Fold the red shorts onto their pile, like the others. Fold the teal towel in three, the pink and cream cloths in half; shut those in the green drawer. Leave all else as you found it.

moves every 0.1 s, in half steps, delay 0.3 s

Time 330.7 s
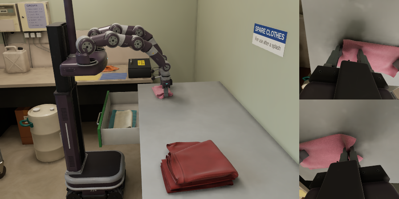C523 R528680706504599511510511401010e477578679 L526682753503600492517491402056e479572753

L486502496
L483502494
L483502494
L483502494
L481502493
L483502494
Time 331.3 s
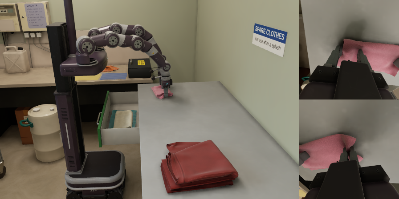C523 R528680706504599511510511401010e477578679 L523682752504600492517491402056e478570753

L483502494
hold
L493502497
hold
hold
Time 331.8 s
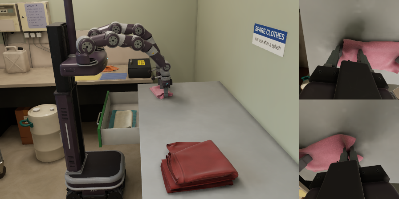C523 R528680706504599511510511401010e477578679 L521682752504600492517491402055e478568752

L494500499505500503500
L494500499512500503500
hold
hold
hold
L497502492502500501492
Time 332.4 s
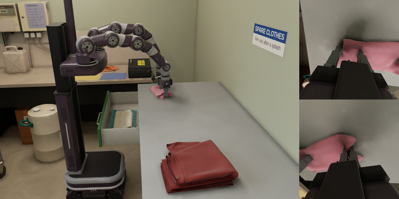C523 R528680706504599511510511401010e477578679 L520682751503600496517496402055e478567750

L498502486
L499502484502502501492
L499502484
L499502484502500501492
L499502484
